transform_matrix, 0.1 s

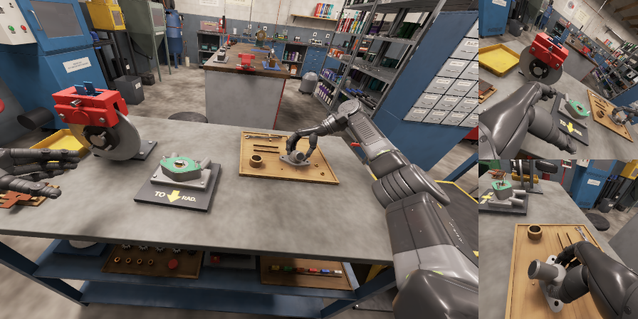R 562 -503 50, -20 34 -92, 86 50 0, 44, tips 15 17 124, 21 75 126, 3 76 126, -12 68 122, -27 71 109. L 533 134 184, -4 -93 -37, -100 1 9, 96, tips 15 12 123, 21 -106 124, 4 -106 125, -13 -107 122, -28 -104 102. Base. Head -26 28. Camera 188 -42 435, 68 -38 -63, -42 -90 9
right matrix: -0.463 0.864 -0.198 0.562 0.794 0.503 0.340 -0.503 0.393 0.000 -0.919 0.050; gripper: 0.044; thumb: 0.015 0.017 0.124; index: 0.021 0.075 0.126; middle: 0.003 0.076 0.126; ring: -0.012 0.068 0.122; little: -0.027 0.071 0.109
left matrix: 0.083 -0.996 -0.039 0.533 -0.376 0.005 -0.927 0.134 0.923 0.092 -0.373 0.184; gripper: 0.096; thumb: 0.015 0.012 0.123; index: 0.021 -0.106 0.124; middle: 0.004 -0.106 0.125; ring: -0.013 -0.107 0.122; little: -0.028 -0.104 0.102
base: 0.000 0.000 0.000
head: -0.449 0.480

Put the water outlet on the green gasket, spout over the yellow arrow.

right matrix: -0.464 0.863 -0.198 0.562 0.794 0.504 0.340 -0.502 0.393 0.001 -0.919 0.072; gripper: 0.029; thumb: 0.016 0.037 0.120; index: 0.020 0.061 0.123; middle: 0.004 0.067 0.124; little: -0.027 0.070 0.109
left matrix: 0.083 -0.996 -0.039 0.533 -0.375 0.005 -0.927 0.134 0.923 0.092 -0.373 0.184
